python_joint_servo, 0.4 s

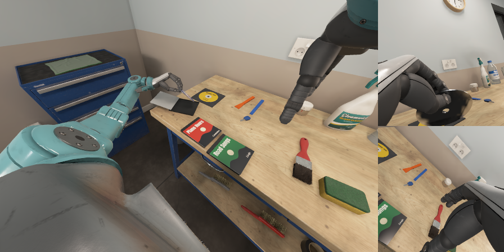R joints 134 6 -80 99 -90 100 -88, 407 46 310, 0 0 -100, 100 0 0, 96, tips 15 -12 123, 21 106 124, 4 106 125. L joints 38 51 11 48 126 -84 -57, 531 486 118, 37 -79 -50, -67 15 -73, 0, tips 15 -41 123, 20 -52 125, 5 -54 124. Torso joints 279. Camera 139 55 436, 52 48 -71, 68 -73 0
right.servo_j([2.343, 0.107, -1.400, 1.721, -1.568, 1.740, -1.530])
right.gripper.move(0.096)
right.move_thumb(0.015, -0.012, 0.123)
right.move_index(0.021, 0.106, 0.124)
right.move_middle(0.004, 0.106, 0.125)
left.servo_j([0.665, 0.891, 0.200, 0.836, 2.206, -1.461, -0.989])
left.gripper.move(0.000)
left.move_thumb(0.015, -0.041, 0.123)
left.move_index(0.020, -0.052, 0.125)
left.move_middle(0.005, -0.054, 0.124)
torso.move(0.279)

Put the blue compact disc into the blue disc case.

right.servo_j([2.343, 0.107, -1.401, 1.719, -1.568, 1.740, -1.531])
left.servo_j([0.688, 0.879, 0.189, 0.780, 2.200, -1.485, -1.016])
left.move_thumb(0.017, -0.051, 0.119)
left.move_index(0.020, -0.042, 0.121)
left.move_middle(0.004, -0.051, 0.123)
